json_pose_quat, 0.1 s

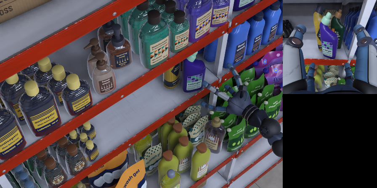R 445 204 1266, 100 3 -6, -2 -71 -71, 150, tips 0 -86 147, 86 0 147, 0 86 147, -86 0 147. Base. Camera -203 984 2628, 47 -33 -82, -61 -79 -4
{"arm": {"position": [0.445, 0.204, 1.266], "rotation": [0.273, -0.677, 0.269, -0.629], "gripper": 0.150, "thumb": [0.000, -0.086, 0.147], "index": [0.086, 0.000, 0.147], "middle": [0.000, 0.086, 0.147], "ring": [-0.086, 0.000, 0.147]}, "base": [0.000, 0.000, 0.000]}

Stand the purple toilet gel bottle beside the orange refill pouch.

{"arm": {"position": [0.471, 0.217, 1.249], "rotation": [0.228, -0.656, 0.316, -0.646]}}
